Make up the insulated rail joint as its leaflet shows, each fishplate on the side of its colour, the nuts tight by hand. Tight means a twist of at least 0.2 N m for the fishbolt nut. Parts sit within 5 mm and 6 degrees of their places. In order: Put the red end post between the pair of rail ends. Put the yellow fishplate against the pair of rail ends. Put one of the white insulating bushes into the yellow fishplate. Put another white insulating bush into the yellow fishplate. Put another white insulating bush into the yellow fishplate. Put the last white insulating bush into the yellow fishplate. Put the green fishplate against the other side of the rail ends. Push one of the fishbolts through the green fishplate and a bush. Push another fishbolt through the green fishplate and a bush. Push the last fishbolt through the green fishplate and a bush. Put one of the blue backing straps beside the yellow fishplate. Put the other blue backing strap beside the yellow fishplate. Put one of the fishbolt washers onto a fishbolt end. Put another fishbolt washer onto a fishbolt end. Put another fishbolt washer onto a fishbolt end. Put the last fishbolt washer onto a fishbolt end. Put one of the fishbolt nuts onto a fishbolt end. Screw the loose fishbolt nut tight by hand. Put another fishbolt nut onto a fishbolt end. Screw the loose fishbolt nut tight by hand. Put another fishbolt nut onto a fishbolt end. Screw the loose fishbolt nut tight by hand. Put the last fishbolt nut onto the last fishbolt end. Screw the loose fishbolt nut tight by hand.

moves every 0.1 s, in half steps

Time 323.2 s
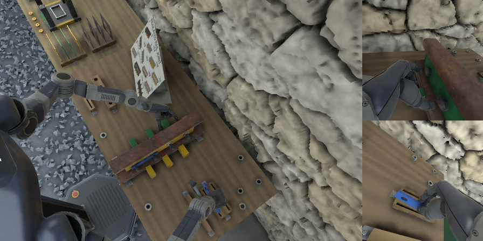C566 R558798288497600501591502542000t515539624i523554626m505554625r490541557l478541551e500712214 L505796378539571441417500445058t515503625i515404626m506457574r490460566l479461559e388738395

R459468576500554504500e520522560
R456466579501556506500r499502499l500501500e526512580
R453466577501554506500e525508590
R453468577501554506500e520506597
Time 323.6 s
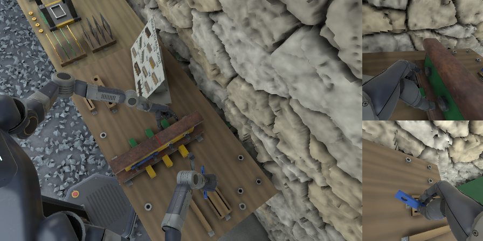C566 R549791305494600503600506502000t515539624i523554626m505554625r490543556l478542551e505716229 L505797378539571441417500445058t515503625i515404626m506457574r490460566l479461559e388738395

R453468575501554506500e514504605
R455468575501554508500e507502610
R455468575501554508500e497502613
R455466575501554506500e489498616
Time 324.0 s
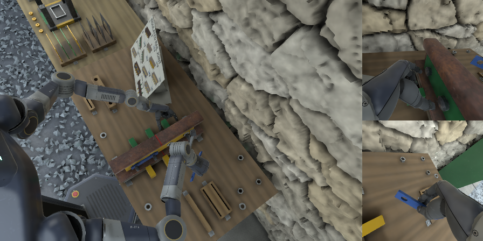C566 R539785322491599508592511462000t515539624i523554626m505554625r490543556l478542551e506717252 L505797378539571441417500445058t515503625i515404626m506457574r490460566l479461559e388738395

R455468575501554506500e481488616
R455468575503554506500e473482615
R455466575503552506500e463482614
R460470564501544506500e458486599
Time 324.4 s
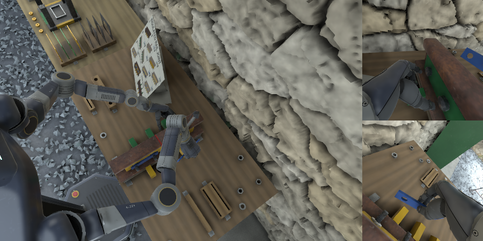C566 R530778340491599513568516429000t515539624i523554626m505554625r490543556l478542551e501713276 L505797378539571441417500445058t515503625i515404626m506457574r490460566l479461559e388738395

R469478547500534504500e459492576
R482488524500520502500e474492543
R494494505
hold
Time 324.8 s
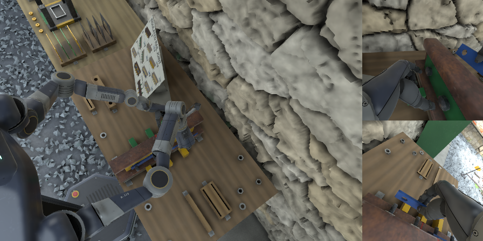C566 R525776347491599514555517418000t515539624i523554626m505554625r490543556l478542551e496712287 L505797378539571441417500445058t515503625i515404626m506457574r490460566l479461559e388738396

R500496496502500500500
R500498496
hold
R498508496 L501500492
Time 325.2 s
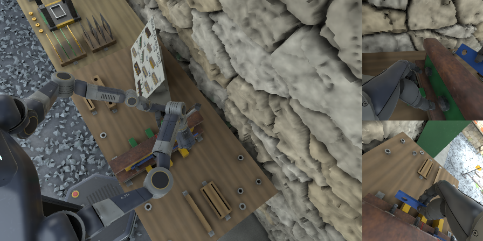C566 R525776347491598515555517418000t515539624i523554626m505554625r490543556l478542551e496712286 L505797378539571441417500445058t515503625i515404626m506457574r490460566l479461559e388738396

R498520498500500498500 L507500485
R500536498502500496500 L510500481
R500550496502500496500 L510500481
R500560496501500494500 L507500485
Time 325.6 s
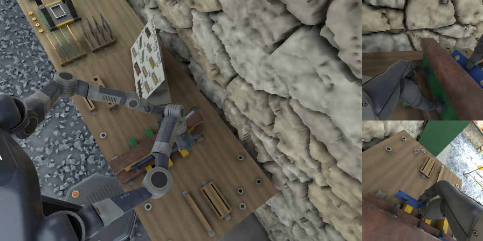C566 R526784347493599515555516418000t515539624i523554626m505554625r490543556l478542551e494716287 L507797375539571441417500445058t515503625i515404626m506457574r490460566l479461559e390738395

R500560498501502494500
R494546503502502496500t502525489
R489528509502500498500 L497498494i500499500
R489512511
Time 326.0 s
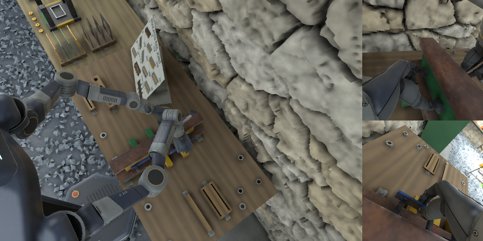C566 R525795348496599516555515418000t514539624i523554626m505554625r490543556l478542551e490721290 L507797375539571441417500445059t515503625i515403625m506457574r490460566l479461559e391737395

R491502509 L499498494t500500499
R492496505504500502500
R496496502509500505500 Li501501500
R498496498513500509500 Lt501500500
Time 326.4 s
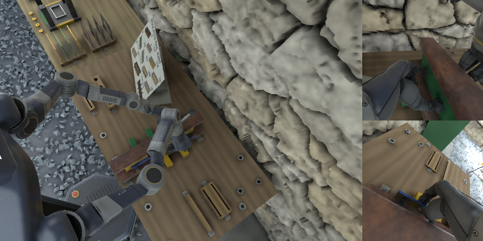C566 R523796351494598519555519418000t514539624i522554626m505554625r490543556l478542551e490722290 L507797375539571441417500445059t514503624i514403625m506457574r490460566l479461559e391737395

R496498498517500510500
R498498498519500512500e521502470
R498498498519500512500
R498500500515500511500
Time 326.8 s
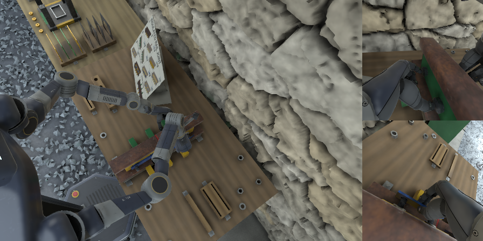C566 R523795351486594531552534422000t514539624i523554626m505554625r490543556l478542551e495723283 L507797375539571441417500445059t514504624i515403625m506457574r490460566l479461559e391737395

R496500500511500509500 Lt501499501
R496498500509500505500
R496498500
Li502501500
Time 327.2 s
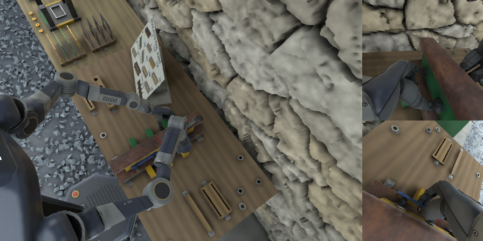C566 R523796351483591537551540424000t514539624i522554626m505554625r490543556l478542551e496724280 L507797375539571441417500445059t514503625i515403625m506457574r490460566l479461559e391737395

hold
hold
R496500500t502519492i498489495m500493496 Lt502499500
Rt501507498i500496499m500497499
Rt500499500i500501500m500501500
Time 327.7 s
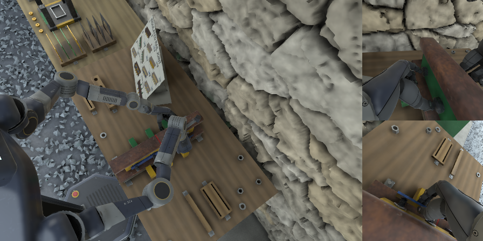C566 R523796352483591537551540424001t514538625i522554626m505555624r490543556l478542551e496724280 L507797375539571441417500444058t515503625i515403625m506457574r490460566l479461559e391737395

Rt500498500i500502500m500502500
Rt500497500i500503500m500503500 Li501501501
Rt500497500i500504500m500504500
Rt501495499i500508499m500507500r500498504l501498503 Li501501501
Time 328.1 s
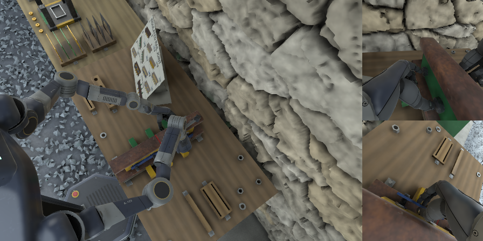C566 R522796352482591537551540424008t514534625i523558626m505558625r490543556l478542551e496724280 L507797375539571441417500444058t515503625i515403625m506457574r490460566l479461559e391737395

Rt501497499i500506499m501505500r500499504l500499503
Ri501503500m501502501r500498507l500499504
Rr500500504
R500496496i501499500r500500504l501498504
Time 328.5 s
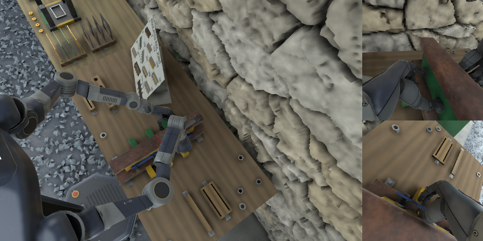C566 R522796352482591537551540424016t515531624i523563626m506563625r490541561l478541555e496724280 L507797375539571441417500444058t515503625i515403626m506457574r490460566l479461559e391737395

R500488496r500500502
R501478494r500500502l501499503
R507474485505498506500
R514478475511498513500r500499501
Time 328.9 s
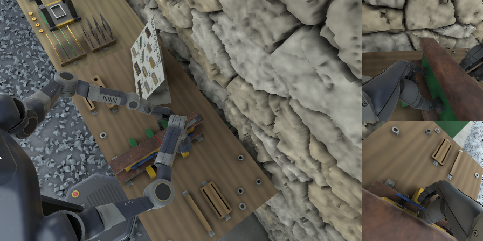C566 R523792351481591538551542425015t515531624i524562625m506562626r490541565l479539559e497723277 L507797375539571441417500444058t515503625i515403626m506457574r490460566l479461559e391737395

R521496464518496520500r500499501 Lt501500500
R522516460520496522500e517516450 Li500501500
R514536475514498515500
R500546496
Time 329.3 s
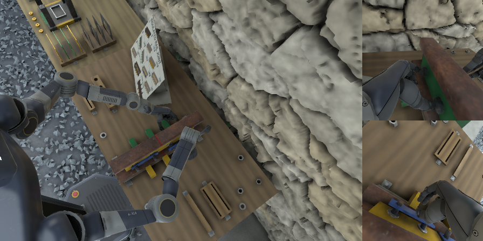C566 R527793345469582547546557431015t515531624i524562625m506562626r490540566l479539559e500726267 L507797375539571441417500444058t515503624i515403626m506457574r490460566l479461559e391737395

R485534516 L497498494500500500500t502500500i501501500
R480512524
R482500522 L500498496
R484498520t500500501
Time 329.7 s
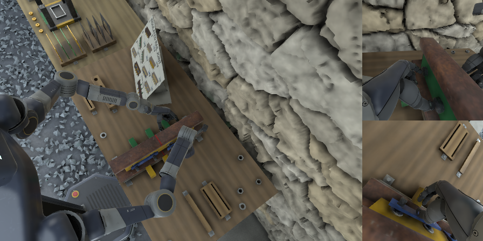C566 R524799349468582548545558432015t515532624i524562625m506562626r490540566l479539559e498728272 L507797375539571441417500444058t515503624i515404625m506457574r490460566l479461559e391737396

R487498513 Li501500500
R489498509t500499501
R494498505 Lt502500500
Rt500495501
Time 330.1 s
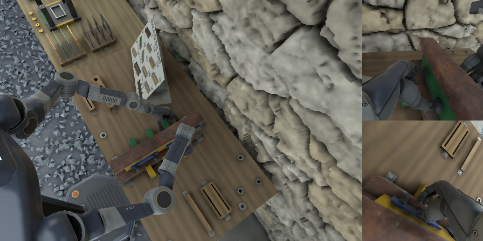C566 R522799352468582548545557432011t515536624i524562625m506562626r490540566l479539559e497728274 L507797375539571441417500444058t515503624i515404625m506457574r490460566l479461559e391737395

hold
Rt500493502
R498496498
R506484483t500492502 Li501499500
R519470466t500492501
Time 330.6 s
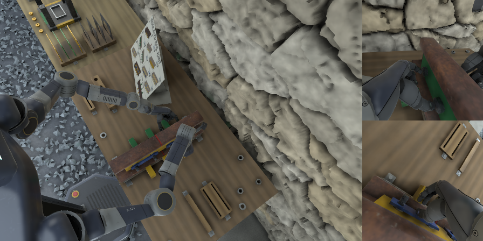C566 R524797350468582548545558432017t515530625i524562625m506562626r490540566l479539559e498728272 L507797375539571441417500444059t515504624i515403625m506457574r490460566l479461559e391737395

R529472453t500497500 Lt502500500
R529484451t500502499e517490464
R519492468t500504499e510492481 Lt502500500
R505496487
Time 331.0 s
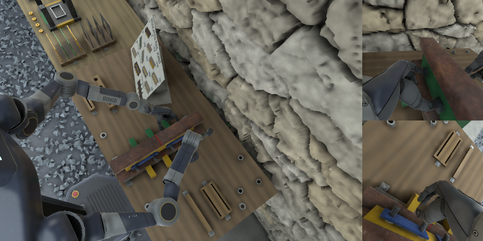C566 R529794342468582548545558432016t515531624i524562625m506562626r490540566l479539559e501726264 L507797375539571441417500444059t515503624i515403625m506457574r490460566l479461559e391737395

hold
Li501500500
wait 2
R500500496
R502500496
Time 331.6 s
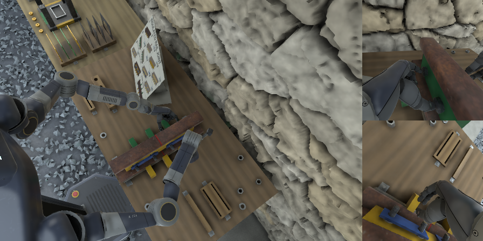C566 R529794342468582548545558432015t515532624i524562625m506562626r490540566l479539559e501726264 L507797375539571441417500444059t515503624i515403625m506457574r490460566l479461559e391737396

Lt502499501
hold
hold
hold
Rt500499501i500502501m500499499 L499498494
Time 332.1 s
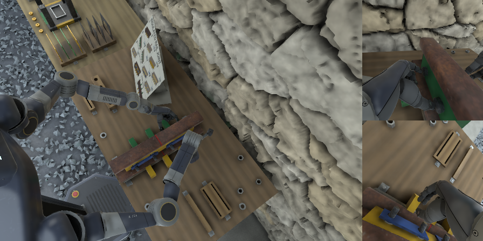C566 R529794342468582548545558432015t515532624i524562625m506562626r490540566l479539559e501726264 L507797375539571441417500444058t515503625i515403625m506457574r490460566l479461559e391737396

Rt500490502i499513503m500493494
Rt500475502i497528502m499482476 Li500501501
Rt500464499i494536498m500482459
Rt500467497i494529496m500491461 Lt502500500
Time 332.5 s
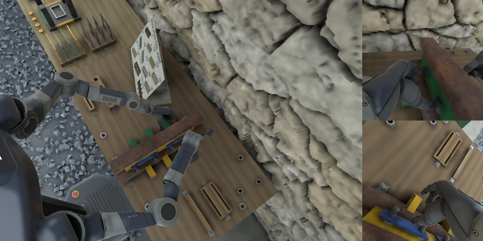C566 R529794342468582548545558432051t515502626i520596627m505542591r490540566l479539559e501726264 L507797375539571441417500444058t515503625i515403626m506457574r490460566l479461559e391737396

Rt500479496i494516496m501499479 Lt503500499
Rm501500493
Rm501501495
Rm500501496
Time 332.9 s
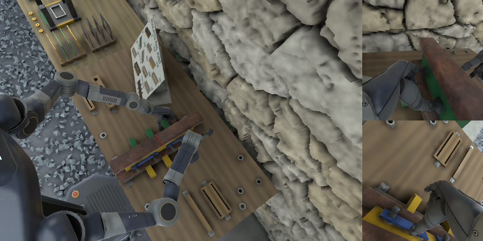C566 R529794342468582548545558432071t515488623i515605624m506543577r490540566l479539559e501726264 L507797375539571441417500444058t515503624i515403626m506457574r490460566l479461559e391737396

Li501501499
R497500486498498498500t500514502i500492502 L498498498t501489500i501507499
R493504467496498496500t500517500i500489502 L496496500t500485501i500511500
R488508441493496495500t500516497i500488501 L493494507t500485500i500513500
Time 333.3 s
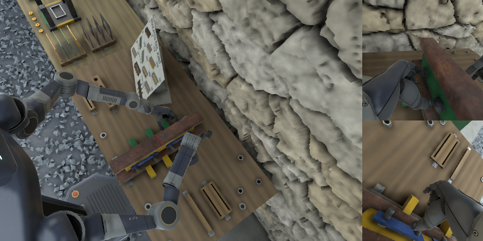C566 R528795337469584546547555431052t515502624i515596626m506544575r490540566l479539559e501727261 L507797375539571441417500445043t515492624i515412625m506457574r490460566l479461559e390737395

R486512417491494491500t500511490i500489494 L489492513t500487500i500513500
R483514405489494491500t501511484i500490490e502512423 L491492515t500489500i500512500
R480514403489494491500t501507488i501488483e498508424 L498494516t500490500i500512500
R481516405487494489500t500505492i500493489e493508426 L506498518t500491500i500512500
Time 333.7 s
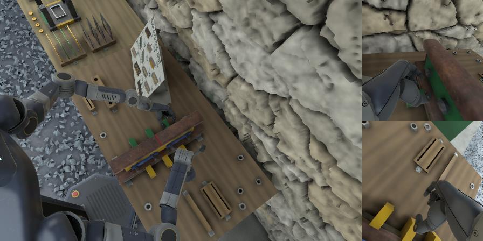C566 R525798319473588539553547430033t516514610i516582615m506544575r490540566l479539559e502730244 L506796378539571441417500444024t515480624i515426625m506457574r490460566l479461559e388738395

R481516405487492489500t500503497i500497493e491508429 L513500513t500492500i500510500
R483516405487492491500t500501500i500500501e487506429 L517502508t500493500i500505500
R482516403487494491500t500506499i501494499m500500498r500500498l500500499e483502429 L517500508t500497500i500503500
R480516403489494489500t500502499i500498499m500500499r501500500l500500501e481498432 L515500507t500501500
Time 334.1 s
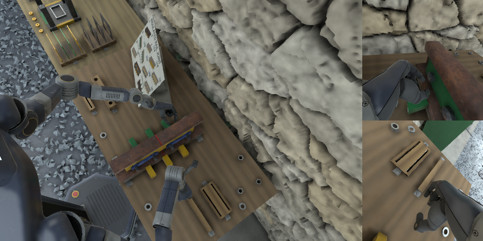C566 R521803295479594527561534429025t516519607i516575609m506544574r490540565l479539559e498731227 L510796381539571441417500445011t515472624i515435626m506457574r490460566l479461559e392740393

R481516405489492489500t501507498i501494497m500500498r500500499l500500499 L511500505t500496499i501507499r500500499l500500499
R483514405487492489500t500497500i500502499m500500501r500500501l500500501 L506498503t500498500i500501500r499500500l500501500
R481516405487494489500 Lt500493498i500506498m500500499r500500499
R481516405487494489500e472484440 Lt500500501i499497500m500499500r500500501l500500501
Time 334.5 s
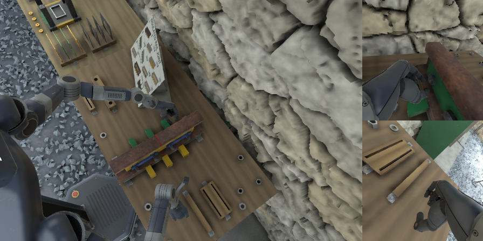C566 R517807274486597518567522430027t516518607i516576607m506544574r490540566l478539560e492731211 L512797382539571441417500445005t515468623i516440624m506457573r490460565l479461559e394740393

R481516405487494489500e474476442 Lm500500501
R483516405487494491500 Lm500500501
R483516405487494491500 Lt500501500
R481516405487494489500
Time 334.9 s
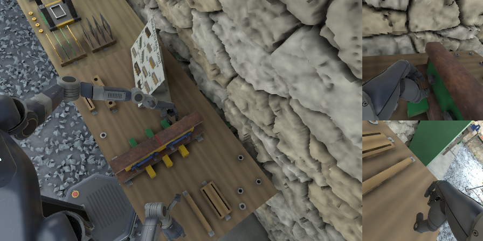C566 R514810252493599508572510432028t516517607i516577607m506544574r490540566l478539560e484726198 L512797382539571441417500444009t515470625i515436625m506457575r490460566l479461560e394740393

R481516405489494489500e467472455
R482514417489494491500
R486510435491496493500
R492506461495498494500
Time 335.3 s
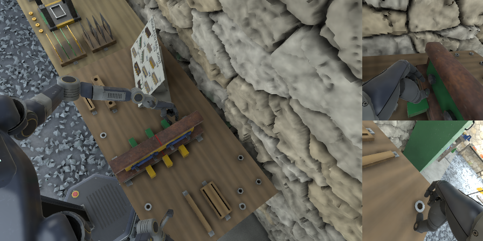C566 R511813237499600501575502434028t516517607i516577607m506544574r490540566l478539560e477720189 L512797382539571441417500444009t515470624i515436625m506457575r490460566l479461560e394740393

R496502484
hold
R498498500
hold
R498510500
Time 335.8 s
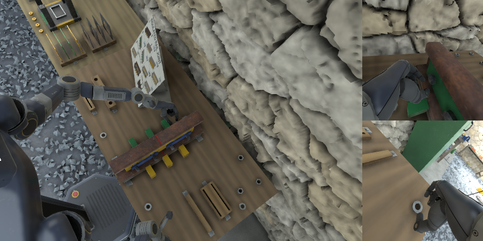C566 R510814234500600500575500434028t516517607i516577607m506544574r490540566l478539560e476720188 L512797382539571441417500444009t515470624i515436625m506457575r490460566l479461560e394740392

R498532500
R498540500
R498530500
R498518498e494518505
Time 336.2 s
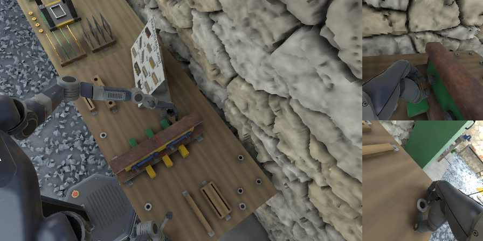C566 R511820234500600500575500434028t516517607i516577607m506544574r490540566l478539560e476725190 L512797382539571441417500444009t515470624i515436625m506457575r490460566l479461560e394740393

Re494510501
hold
hold
hold
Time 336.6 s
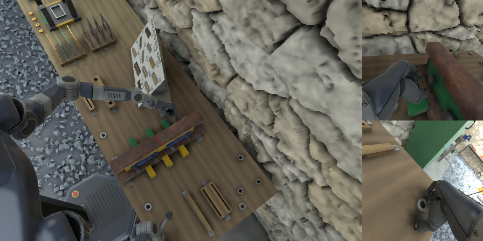C566 R510820235500600501575500434028t516517606i516577607m506544574r490540566l478539560e475725190 L511797382539571441417500444009t515470624i515436625m506457575r490460566l479461560e394740392

R498508498t501505500i500496501
hold
Ri501495501
Rt501503500i501496501
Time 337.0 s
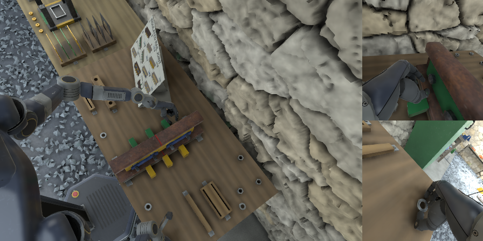C566 R511821234501600500575500434022t516521606i517573607m506544574r490540566l478539560e475725190 L511797382539571441417500444009t515470624i515436625m506457575r490460566l479461560e394740392

Ri500496501
Rt500502500i500496501
Rt500502500i500496501
Rt500504501i500496501
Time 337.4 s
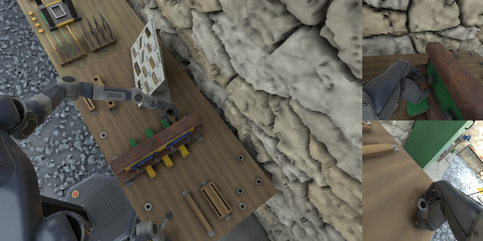C566 R511821234501600500575500434019t516522606i517569607m506544574r490540566l478539560e475725190 L511797382539571441417500444009t515470624i515436625m506457575r490460566l479461560e394740392

Ri500496501
Rt500499501i500500501
Rt501505499i501496499m500500499r500500499l501500499
Rt501511497i502490496m500500497r500500497l501500497
Rt501515495i502486494
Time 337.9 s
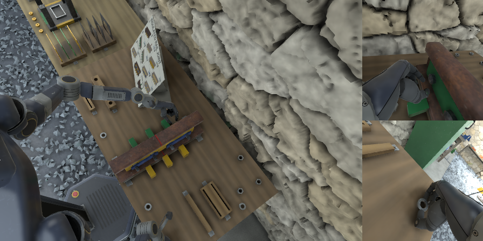C566 R511821234500600501575500434017t517524606i518568607m506544574r490540565l479539559e475725190 L511797382539571441417500444009t515470624i515436625m506457575r490460566l479461560e394740392

Rm500500497r500500497l501500497
Rt502515495i503485494m500500497r500500497l501501497
Rm500500497
Rm500500497r500500497l500500498
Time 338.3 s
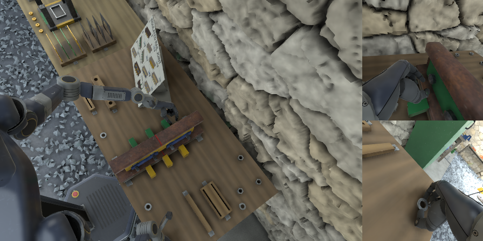C566 R510821234500600501575500434016t517524606i518568607m506544569r490540561l479540555e475725190 L511796382539571441417500444009t515470624i515436625m506457575r490460566l479461560e394740392

Rt501515495i502485494m500500497l500500498
Rm500500497r500501497l500500498
R498506500
R498502500m500500497l500501499
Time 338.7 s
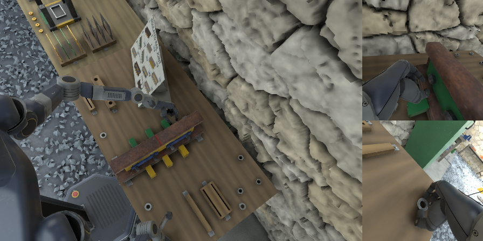C566 R510821234500600501575500434016t517524606i518568607m506544566r490540558l479540553e475725190 L511797382539571441417500444009t515470624i515436625m506457575r490460566l479461560e394740392

R498498498
R498492498m500501498r499501499l500501499
R498480500
R498464502
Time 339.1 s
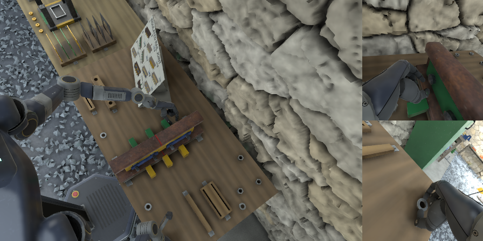C566 R510819234500600501575500434016t517524607i517568608m506545563r490542557l478541552e475724189 L512797382539571441417500444009t515470624i515436625m506457575r490460566l479461560e394740393

R502458520508496501500r500502499l500501499
R511460553523490506500
R518464577535486509500e506478495
R521470588541484508500e508482499
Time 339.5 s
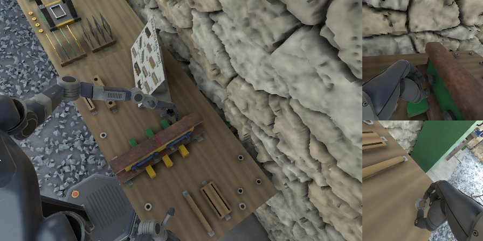C566 R512811243497599512578510438016t517524607i517567607m506545563r490543556l478542551e475719187 L511796382539571441417500444009t515470624i515436625m506457575r490460566l479461560e394740393

R521472592541484508500e508490503
R521474592541484508500e511494505
R521474592543484508500e515494509
R521474592543484508500
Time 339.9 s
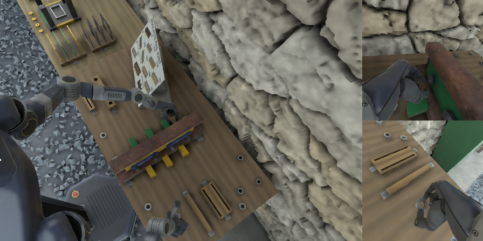C566 R518804267486589544584534458016t517524607i517567607m506545563r490543556l478542551e478717188 L512797382539571441417500444009t515470624i515436625m506457575r490460566l479461560e394740392

R521476592541484508500
R521478592541484508500
R521478594543484510500e540494534
R521478594543484510500e546490542
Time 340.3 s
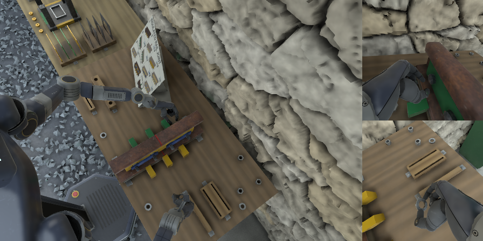C566 R522798289473569567585550482016t517524607i517567607m506545563r490543556l478542551e484717194 L512796382539571441417500444009t515470624i515436625m506457575r490460566l479461560e394740392

R523476594541486508500e532520543
R523476594541486506500e504570540
R522480596541484508500
R522484596539486508500
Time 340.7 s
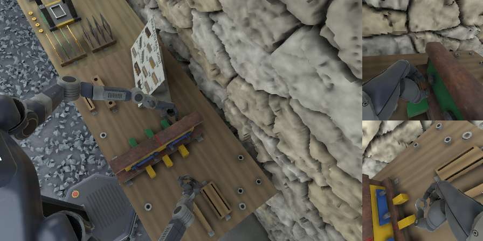C566 R528793310461544581582557508016t517524607i517567607m506545563r490543556l478542551e487729203 L512797382539571441417500444009t515470624i515436625m506457575r490460566l479461560e394740393

R522490598533488507500
R524498600526490503500
R524506600522492504500
R524512598516494502500e521526610
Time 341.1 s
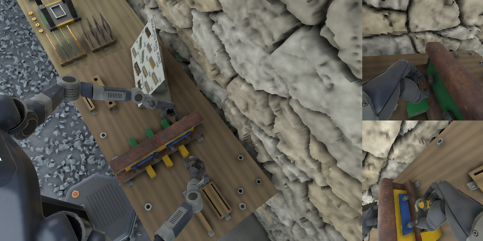C566 R533791330454526585579556526016t517524607i517567607m506545563r490543556l478542551e487745224 L512797382539571441417500444009t515470624i515436625m506457575r490460566l479461560e394740393

R517518591514494503500e517516611
R508524580518494502500e503518612
R499528570520492504500
R489526553520492504500
